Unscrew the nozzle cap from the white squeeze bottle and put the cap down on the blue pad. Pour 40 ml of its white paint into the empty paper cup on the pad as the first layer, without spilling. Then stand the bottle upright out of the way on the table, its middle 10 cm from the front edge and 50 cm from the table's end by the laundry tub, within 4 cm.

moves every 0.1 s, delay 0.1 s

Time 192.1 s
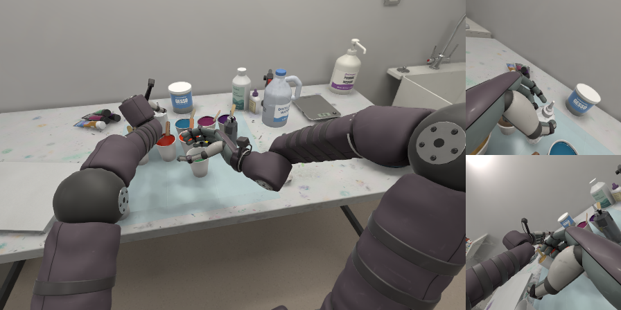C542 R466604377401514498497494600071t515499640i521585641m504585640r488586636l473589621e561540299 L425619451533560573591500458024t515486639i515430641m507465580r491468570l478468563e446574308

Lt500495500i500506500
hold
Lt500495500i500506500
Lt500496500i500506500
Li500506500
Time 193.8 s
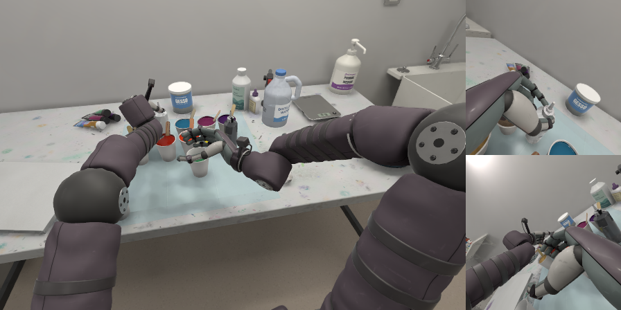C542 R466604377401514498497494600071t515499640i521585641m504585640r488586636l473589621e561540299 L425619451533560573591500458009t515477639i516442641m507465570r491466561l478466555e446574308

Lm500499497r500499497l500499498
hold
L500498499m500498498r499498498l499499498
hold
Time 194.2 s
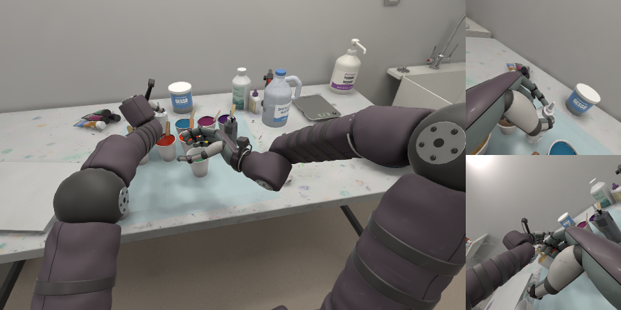C542 R466604377401514498497494600071t515499640i521585641m504585640r488586636l473589621e561540299 L425619451533560573591500458010t515477639i516442641m507464566r491465558l477465553e446574308

hold
hold
L500495498
L500491498
L500480498
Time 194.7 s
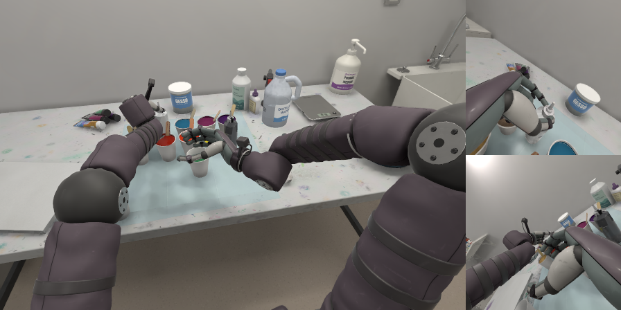C542 R466604377401514498497494600071t515499640i521585641m504585640r488586636l473589621e561540299 L425618451533560572591500458010t515477639i516442641m507463566r490464557l477465552e446574308

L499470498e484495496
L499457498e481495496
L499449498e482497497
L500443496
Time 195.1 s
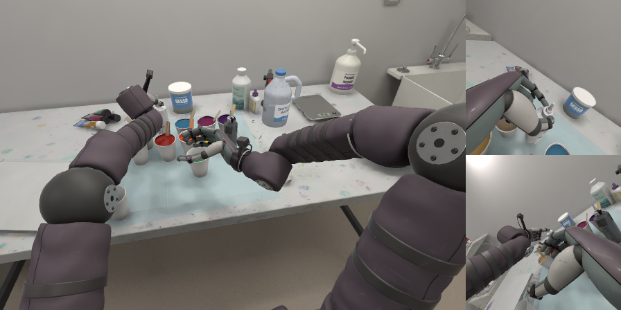C542 R466604377401514498497494600071t515499640i521585641m504585640r488586636l473589621e561540299 L426608451533560573591500459009t514477639i516443640m507463566r490464557l477465552e440572306

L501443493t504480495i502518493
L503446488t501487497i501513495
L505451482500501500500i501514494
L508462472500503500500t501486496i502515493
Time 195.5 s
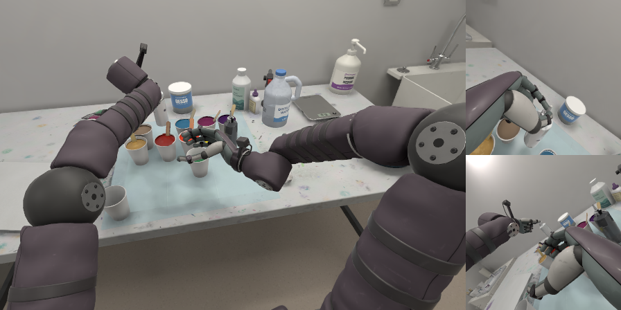C542 R466604377401514498497494600071t515499640i521585641m504585640r488586636l473589621e561540299 L426589449533560573591500459000t515469638i516451638m507463566r490464557l477465552e439569303

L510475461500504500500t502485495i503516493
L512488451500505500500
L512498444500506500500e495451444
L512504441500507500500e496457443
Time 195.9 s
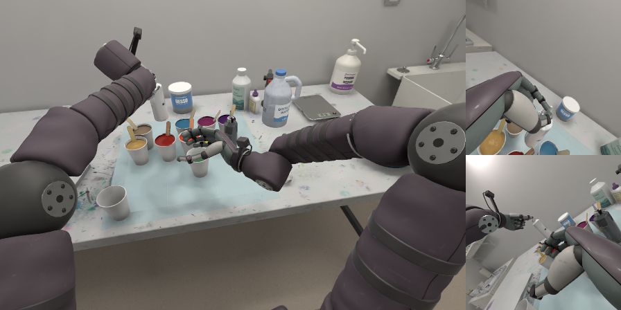C542 R466604377401514498497494600071t515499640i521585641m504585640r488586636l473589621e561540299 L430581436536560571589500454000t515468638i516452639m507463566r490464557l477465552e438552288

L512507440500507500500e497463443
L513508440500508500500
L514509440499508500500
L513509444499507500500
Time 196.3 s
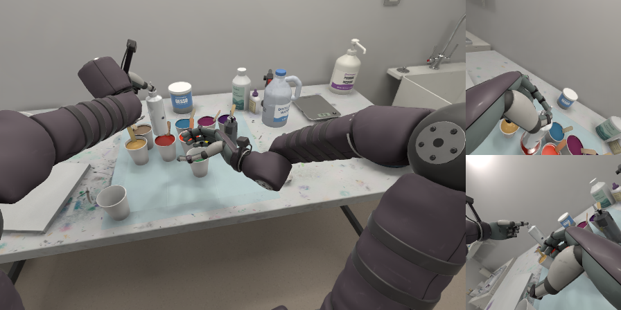C542 R466604377401514498497494600071t515499640i521585641m504585640r488586636l473589621e560540299 L435583416542560568585501447000t515468638i516452639m507463566r490464557l477465552e438540268

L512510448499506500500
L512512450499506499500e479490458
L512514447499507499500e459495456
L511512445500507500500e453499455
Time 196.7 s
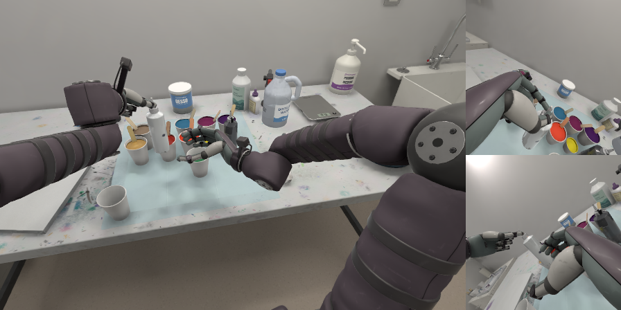C542 R466604377401514498497494600071t515499640i521585641m504585640r488586636l473589621e560540299 L441586398547560564581500441000t515468638i516452639m507463566r490464557l477465552e432536252

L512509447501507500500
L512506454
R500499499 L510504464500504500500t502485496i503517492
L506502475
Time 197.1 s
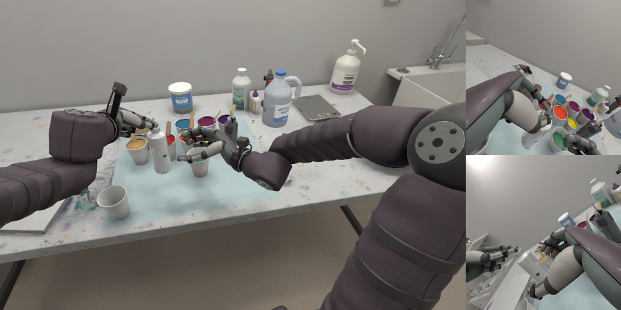C542 R466604377401514498497494600071t515499640i521585641m504585640r488586636l473589621e561540300 L445590380551560562577500436000t515468638i516452639m507463566r490464557l477465552e422536238

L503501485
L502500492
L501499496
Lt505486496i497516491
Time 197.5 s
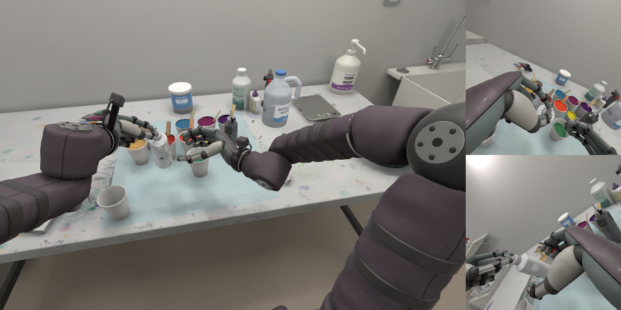C542 R466604377401514498497494600071t515499640i521585641m504585640r488586636l473589621e560540300 L447591375552560560576500435000t513467638i522453639m507463566r490464557l477465552e421536235

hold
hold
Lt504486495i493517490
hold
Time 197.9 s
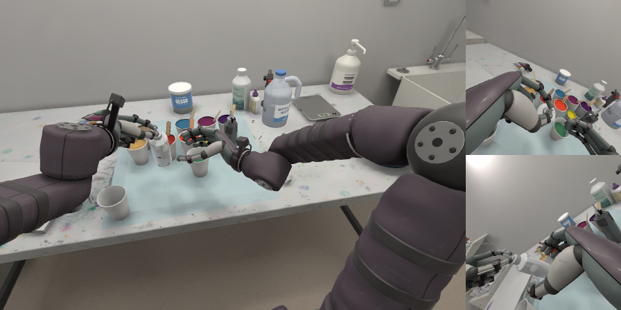C542 R466604377401514498497494600071t515499640i521585641m504585640r488586636l473589621e560540300 L447591375552560560576500434000t515466638i527455639m507463566r490464557l477465552e421536235

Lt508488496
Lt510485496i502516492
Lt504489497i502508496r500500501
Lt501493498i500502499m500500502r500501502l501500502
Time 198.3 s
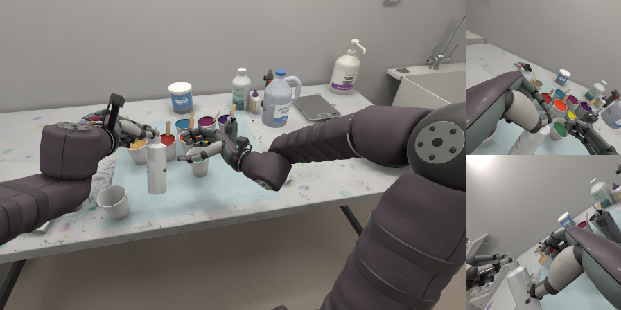C542 R466604377401514498497494600071t515499640i521585641m504585640r488586636l473589621e560540300 L447591375552560560576500434000t517469639i516455638m507463566r490464557l477465552e421536235

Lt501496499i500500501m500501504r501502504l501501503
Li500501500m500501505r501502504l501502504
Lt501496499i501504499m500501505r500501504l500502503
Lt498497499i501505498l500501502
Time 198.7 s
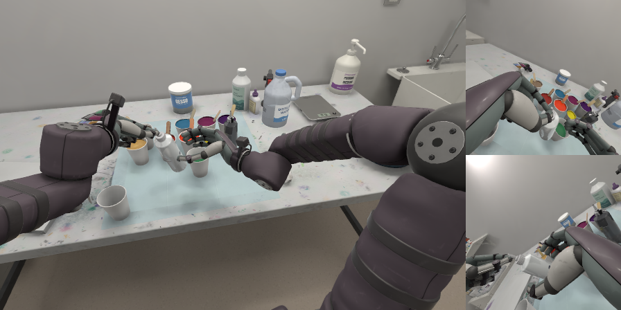C542 R466604377401514498497494600071t515499640i521585641m504585640r488586636l473589621e560540300 L447591375552560560576500435000t518466638i516454639m507464570r491466562l478466555e421536235

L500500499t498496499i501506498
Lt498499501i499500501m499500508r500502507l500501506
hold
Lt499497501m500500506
